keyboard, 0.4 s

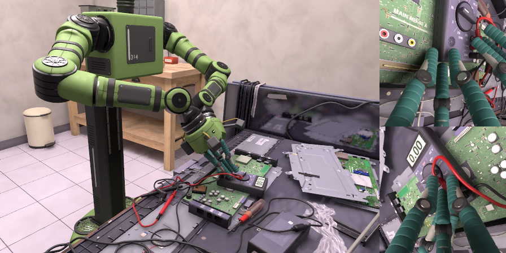R 120 335 621, 64 76 -9, -56 38 -74, 12. L 114 359 685, 31 61 -73, 23 -79 -56, 15. Camera 419, 1 33 94, 100 -4 0

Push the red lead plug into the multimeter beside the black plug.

R> f1 x12 L> x5
